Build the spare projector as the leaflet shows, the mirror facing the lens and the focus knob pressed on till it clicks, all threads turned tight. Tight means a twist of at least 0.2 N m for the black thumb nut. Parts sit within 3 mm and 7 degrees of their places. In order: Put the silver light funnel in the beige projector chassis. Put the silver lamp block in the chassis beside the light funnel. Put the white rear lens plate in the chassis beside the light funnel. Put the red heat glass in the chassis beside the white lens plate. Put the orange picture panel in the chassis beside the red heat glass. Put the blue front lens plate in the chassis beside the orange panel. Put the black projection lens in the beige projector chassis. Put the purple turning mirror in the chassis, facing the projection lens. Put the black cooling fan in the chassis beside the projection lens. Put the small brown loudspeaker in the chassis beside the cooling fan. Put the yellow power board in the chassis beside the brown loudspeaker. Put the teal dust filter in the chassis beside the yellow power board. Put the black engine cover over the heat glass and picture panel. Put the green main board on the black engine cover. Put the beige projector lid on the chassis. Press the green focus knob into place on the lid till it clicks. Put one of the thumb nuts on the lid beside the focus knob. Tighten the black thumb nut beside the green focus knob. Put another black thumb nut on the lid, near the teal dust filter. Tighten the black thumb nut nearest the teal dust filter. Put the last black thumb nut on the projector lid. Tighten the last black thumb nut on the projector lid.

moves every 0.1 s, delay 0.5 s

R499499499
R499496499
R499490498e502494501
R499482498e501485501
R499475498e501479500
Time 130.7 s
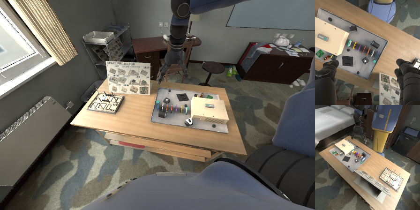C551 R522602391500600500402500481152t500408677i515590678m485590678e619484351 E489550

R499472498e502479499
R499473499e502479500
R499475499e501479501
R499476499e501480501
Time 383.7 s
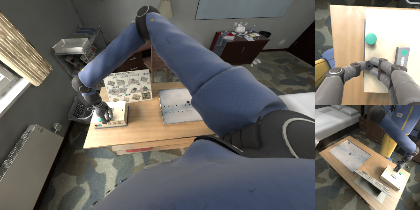C553 R404681355499600500492500600011t500484676i515516678m485518678e490538388 E474553

R497502499500542500500t500521490i500480491
R498502500500552500500
R498500500500553500500
R498500500500554500500
R498500501500553500500
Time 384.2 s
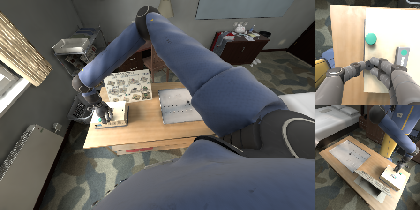C553 R404681355499600500492500600011t500484676i515516678m485518678e490538388 E474553

R498500501500553500500e505519502
R499500501500553500500
R499500501500553500500
R500500501500552500500
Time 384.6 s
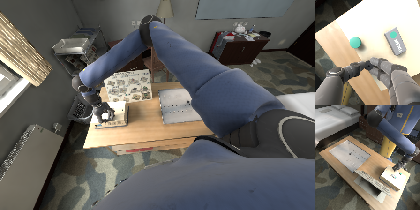C553 R403681355499600500563500577011t500484676i515516678m485518678e494549391 E474553

R500500501500551500500
R500500500500551500500
R500500500500551500500
R501500500501550500500
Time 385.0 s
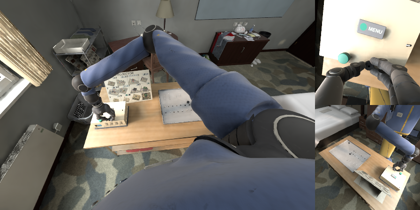C553 R402682356500600500598500521011t500484676i515516678m485518678e496556391 E474553

R501500500501550500500e504515500
R501500499500551500500
R501500499500551500500
R501500499500550500500
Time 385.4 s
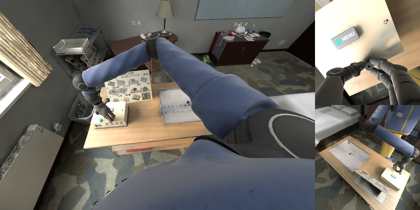C553 R403682357500600499586500449011t500484676i515516678m485518678e499564392 E474553

R501500499500548500500
R501500498501546500500e499498500
R501500498501546500500e498490501
R500500498500548500500
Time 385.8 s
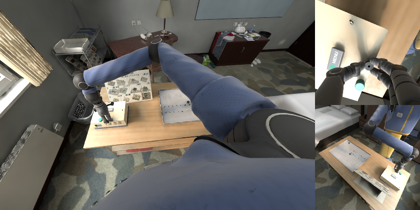C553 R403682357500600500530500405011t500484676i515516678m485518678e501570392 E474553

R500500498500550500500e502505500
R500500498500548500500e497494500
R500500498500546500500
R500500498500545500500e500506499
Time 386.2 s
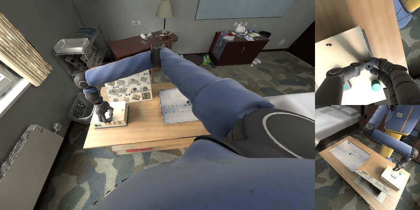C553 R404682357500600500455500411011t500484676i515516678m485518678e502572392 E474553

R499500498500545500500e500506499
R499500498500545500500e497494500
R499500498500547500500e498496500
R499500498500549500500
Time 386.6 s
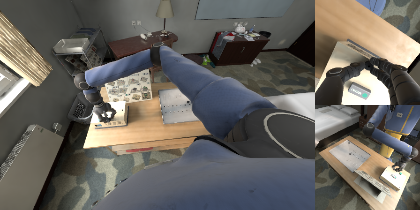C553 R404682356499600500408499460011t500483676i515516678m485518678e503572392 E474553

R499500498500538500500
R499500499500518500500
hold
hold
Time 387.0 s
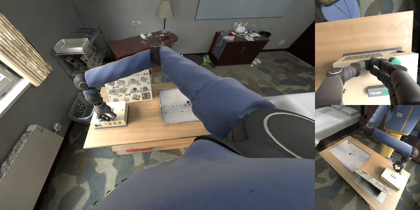C553 R404682356499600500401499516011t500483676i515515678m485518678e502572392 E474553

Rt500516494i500487495m500488496
Rt500505499i500496499m500496499
Rt500499500i500501500m500501500
Rt500498500i500502500m500502500
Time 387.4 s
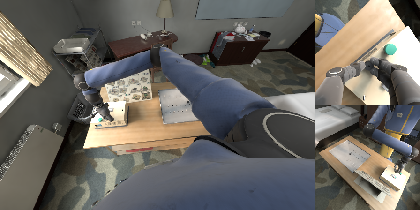C553 R404682355499600500422500563011t500483676i515515678m485518678e503575392 E474553

Rt500497500i500503500m500503500
Rt500496500i500505500m500505500
Rt500493500i500508500m500507500
Rt500495500i500508500m500504500
Ri500504500
Ri500501500
R499498498500498500500i500499500e497494500
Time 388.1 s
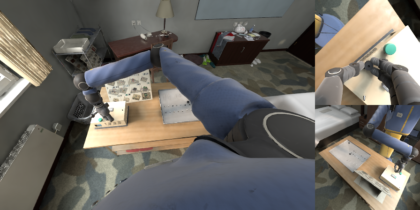C553 R404682355499600500422500563017t500480677i515518678m485520678e503575392 E474553

R499495499500488500500e495476502
R499493500500475500500e497480502
R499494501500462500500e498487501
R500498500500453499500e497491500
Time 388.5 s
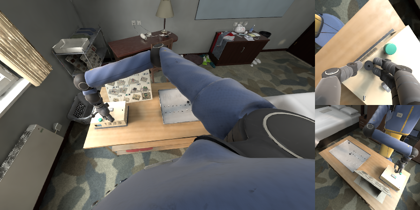C553 R404682355499600500422500562028t500474677i515526678m485525678e503575392 E474553

R500498500500449500500
R499499499500448500500e496485500
R500499500500449500500
R499498499501449500500
